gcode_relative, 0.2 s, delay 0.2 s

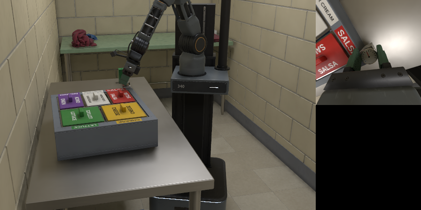R 334 -316 153, 4 -44 -90, -99 -11 1, 41. Base. Camera 1976 94 639, -93 -14 -34, -14 99 -1

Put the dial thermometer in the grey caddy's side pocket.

G91 G1 X0.0 Y-0.2 Z-0.3 A0.0 B-0.1 C-0.5 S67.5
